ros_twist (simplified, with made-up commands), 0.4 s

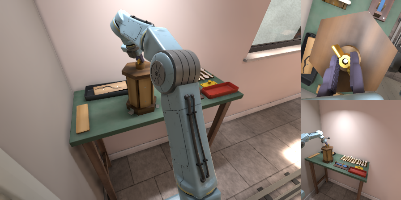R 661 -38 1329, 28 -41 -87, -83 -55 -1, 19. Base. Head -21 38. Camera 21 154 1593, 74 -28 -61, -35 -94 0

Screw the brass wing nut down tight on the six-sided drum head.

twist: {linear: {x: 0.000, y: 0.000, z: 0.000}, angular: {x: 0.00, y: 0.00, z: 0.01}}
gripper: {position: 0.036}
cmd_vel: {linear: {x: 0.000, y: 0.000}, angular: {z: 0.000}}
head: {pan: 0.00, tilt: 0.00}
